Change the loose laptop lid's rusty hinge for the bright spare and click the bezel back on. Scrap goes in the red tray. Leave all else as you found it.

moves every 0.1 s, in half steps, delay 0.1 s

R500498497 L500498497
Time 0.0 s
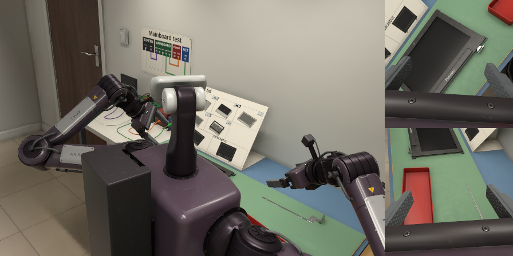C524 R573634473465556575582480553110e606633357 L478636535564574521486538409110e391625473

R500496497 L500496497
R498492499e500492500 L500490497e499490502
R498484499e500484500 L498482499e500482503
R500474497e500474500 L498474499e500474500
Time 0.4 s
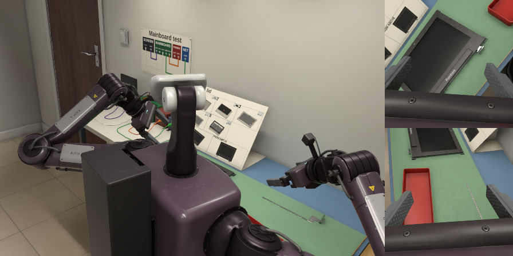C524 R573632473465556575582480553110e606631357 L478633535564574521486538408110e391623473

R498466496e500470500 L500468497e500470503
R498460496e500464503 L500460497e500462503
R498454499e500458503 L500452497e500456503
R498452499e502458504 L497452498e500456503
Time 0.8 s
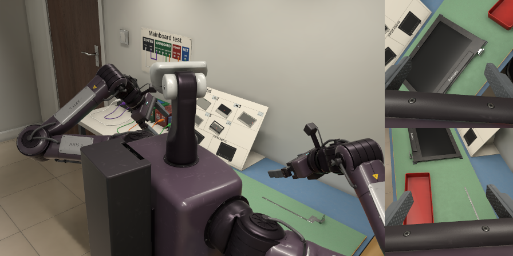C524 R573625473465556575582480553110e606625357 L478626535564574521486538409110e391617474

R500456497e500462503 L498458499e500460503
R500458497e500460500 L500458497e499460502
R498462499e500462500 L500460497e500462503
R500462497e500462500 L498462499e500462500
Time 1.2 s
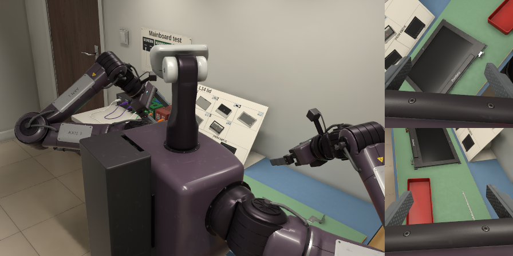C524 R573614473465556575582480553110e606614358 L478615535564574521486538409110e392605474

R500466497e500466500 L498466499e500466500
R500466497e500468500 L500466497e499466502
R498460499e499464502 L500460497e500462503
R498456499e500458500 L500456497e499456502
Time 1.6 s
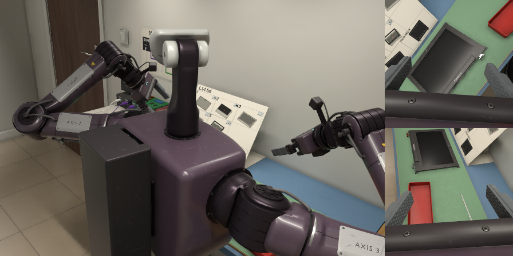C524 R573606473465556575582480553110e606606358 L478607535564574521486538409110e392597474

R498460496e498460499 L498460496e500460500
R498458496e498458499 L498458496e500458500
R500456497e500456500 L498456499e500456500
R500458497e502460501 L498458499e500458503
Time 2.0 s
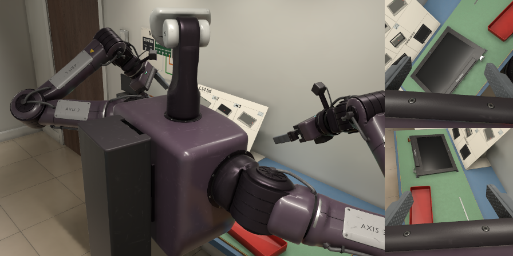C524 R573596473465556575582480553110e606596358 L478598535564574521486538409110e391588474

R500462497e500464500 L500460497e500462503
R498462499e500464500 L500462497e500462500
R498464499e500466500 L500464497e500464500
R500470497e500470500 L500470497e500470503
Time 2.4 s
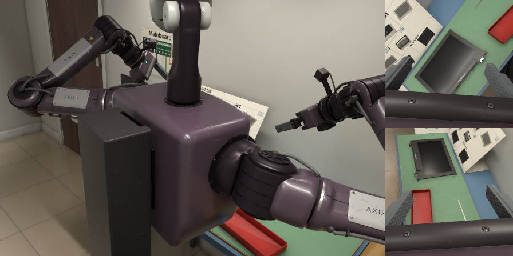C524 R573588473465556575582480553110e606588358 L478590535564574521486538409110e392579474

R500466497e500468500 L500466497e498466503
R498460496e500462500 L498460499e500462503
R498464496e500466500 L497464498e500466500
R500468497e499470502 L498468496e500470500
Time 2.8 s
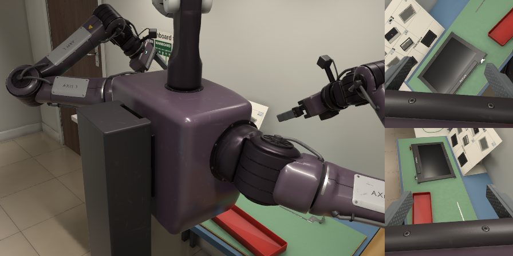C524 R573580473465556575582480553110e606580358 L478582536564574521486538409110e392572474

R500464497e500466503 L500462497e500464503
R498464499e500466500 L500464497e500464503
R500464497e500466500 L500464497e499464502
R498464496e500466500 L500464497e500464503
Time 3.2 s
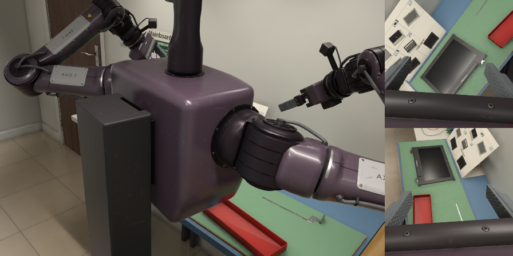C524 R573573473465556575582480553110e606573358 L478574535564574521486538409110e392564474

R498462496e500462500 L498462496e500464500
R498466499e500466500 L498466496e500466500
R500466497e500468500 L498466499e500466503
R500470497e500470500 L498468499e499468502
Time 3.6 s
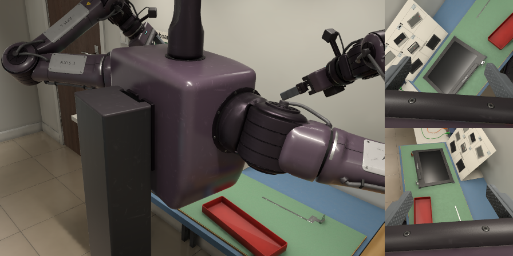C524 R573565473465556575582480553110e606565358 L478567535564574521486538408110e392556474

R500476497e498474499 L500476497e501474498
R500484497e496478495 L500484497e500480497
R498492496
hold
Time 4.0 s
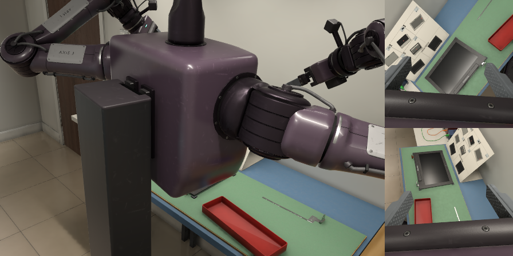C524 R573562473465556575582480553110e606561357 L478563536564574521486538409110e391552473

hold
hold
hold
hold
B501504504
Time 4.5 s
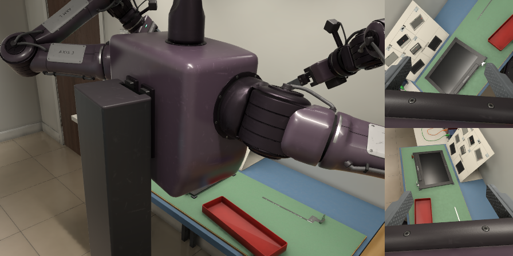C524 R573562473465556575582480553110e606561357 L478563536564574521486538408110e391552473

L498498496 B503512511
B504522520
B506531528
B507539536
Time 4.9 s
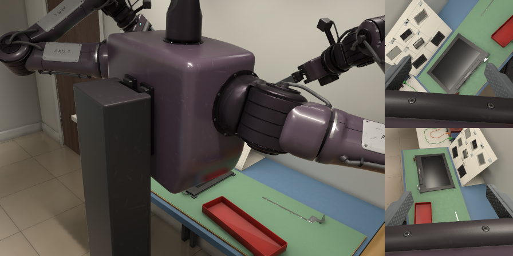C524 R566562484461555573579480558110e605561372 L468563541562574525491538408110e384552476

B508546541
B509551546
B510554549
B510556552
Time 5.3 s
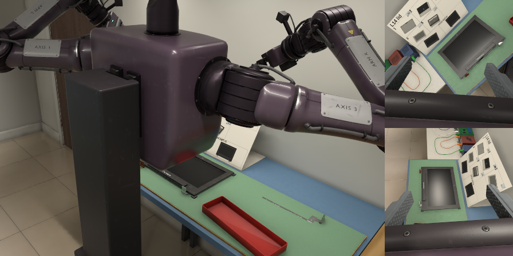C524 R544562516451556567570480568110e599561409 L439563559558574533504538408110e366552480

B509557553
B509556552
B509554549
B509549545
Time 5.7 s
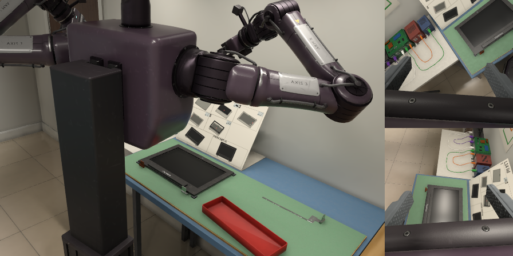C524 R517562543442556559560480578110e589561439 L407563570553574541517538409110e349552482

B508544541
B507537535
B505529527
B504521519
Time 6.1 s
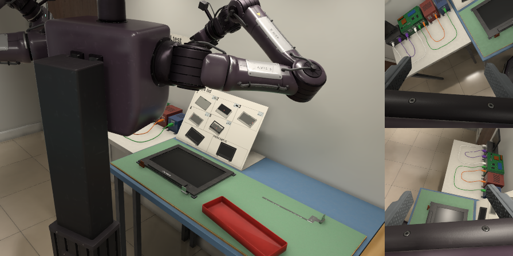C524 R490562564435556551549480585110e573561474 L377563577548574547529538412110e329552481

B503512511
hold
hold
hold
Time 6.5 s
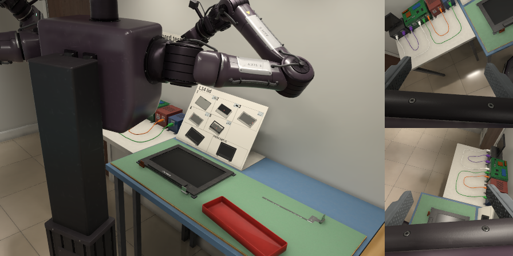C524 R487562566434556550548480586110e570561478 L374563577546574548531538413110e326552481

hold
hold
R498514506500502500460 L509510517499508502471
R504532511497506500460 L529520537497516500460
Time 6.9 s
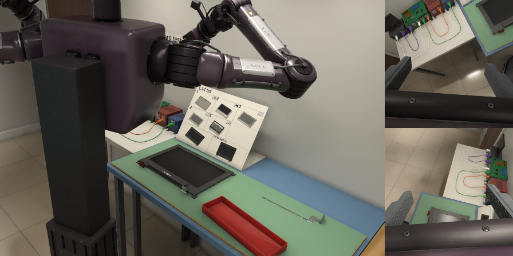C524 R487563566434556550548480585110e570561479 L375564578547575547528538412110e326551483

R512550517496510502460 L549532555496522502460
R515564519495512504500 L563540566495526504460
R518576519495514504460 L573552566492528504460
R519582515493516502460 L578562560492528504472
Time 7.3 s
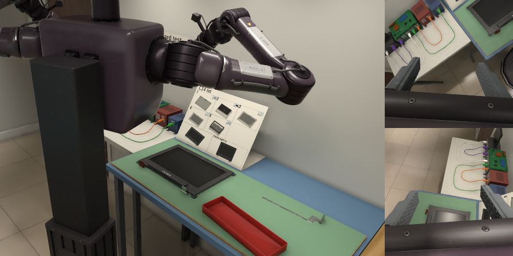C524 R490577571438557554556484582079e570566476 L388573593554578533510533406071e320545505

R517588508492516501460 L580570546492528504500
R516588502492516501460 L582574535492526504500
R517588498492516501460 L582578525492524504500
R518590493491518498465 L583584516491522506500
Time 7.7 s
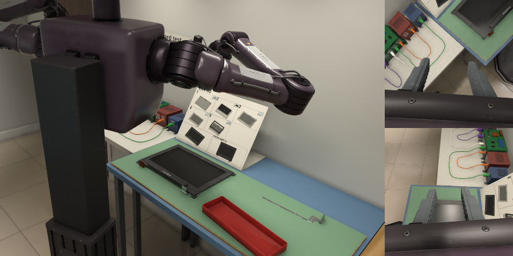C524 R493595573443560557564490576029e570571472 L404588602556581518491527404057e321544525

R520590487491518498500 L582586508492520507500
R518588483491516498500 L580588498492520507500
R517588475490514497500 L578590487492520507500
R516588469488514496500 L577590478492520507500
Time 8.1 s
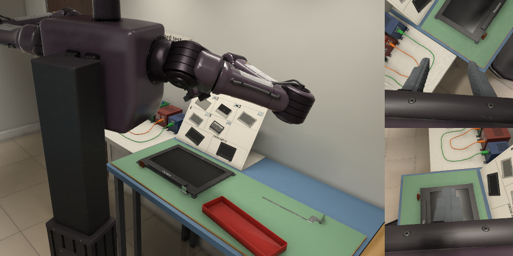C524 R497618570452566558574495567000e568576465 L424611603553585501473518406057e331554552

R514586465488516496500 L575590471492520507500e559544575
R515584461488516496500 L572588465494520508500
R514582455486514495500 L568586457496520509500
R515580451486514495500 L564588449494520508500
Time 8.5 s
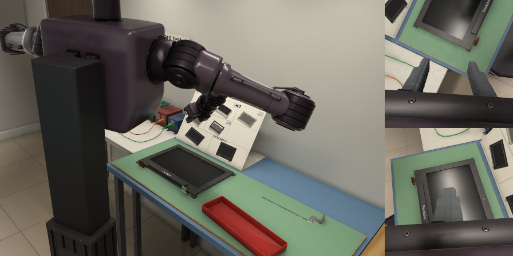C524 R500635563460572557581498559000e567578460 L438629597548587489459511410057e341561564

R513578447485514493500 L562586442495520506500
R511576443485512493500 L561582436497520508500
R511570440486510492500 L558580431497520508500
R510566437486510492500 L553578427498522506500
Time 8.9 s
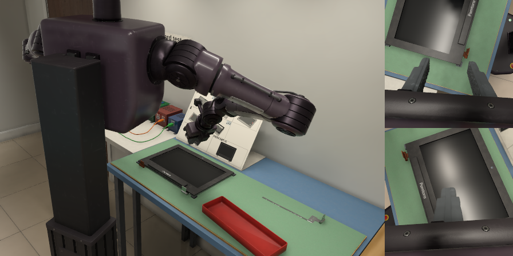C524 R503654550471581551587500550000e566579454 L454651582539589477443504418057e359575574

R507556442488510493500 L547572428498520506500
R506546452489508494500 L541562433498518506500
R504534465491506496500 L532546449499514504500
R501524476495504496500 L521530466500508503500
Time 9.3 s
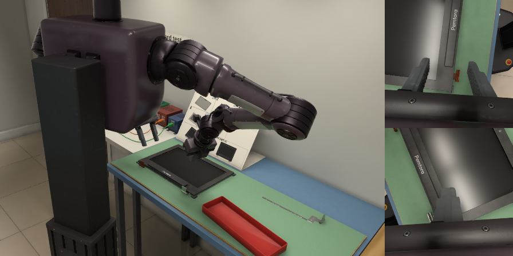C524 R505665540477586546590500544000e565579450 L464665568531590471431500427057e372584577

R498512486498502499500 L508516483
R499502494 L499504494500502500500
hold
hold
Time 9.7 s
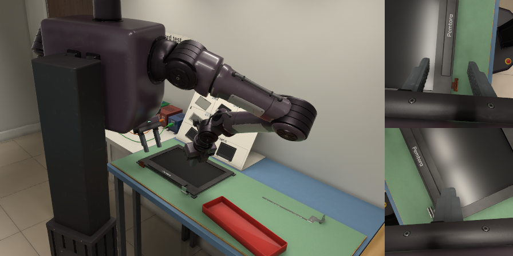C524 R505667538478587545590500544000e565579450 L465667566530591470430500429057e374585577

hold
hold
R498496499 L498496499
L498496496
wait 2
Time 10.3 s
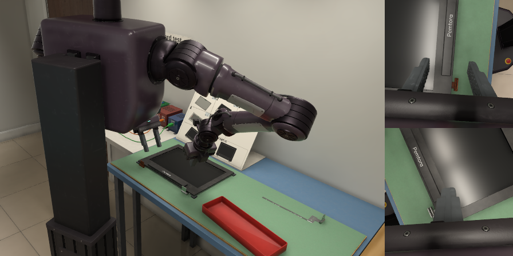C524 R505666538478586545590500544000e565579450 L465667566530591470430500429057e374585577

hold
R488514516 L513510487500500500491
R478530536502500501500 L526522472500498500480
R471542551506500502500e482554547 L539532459
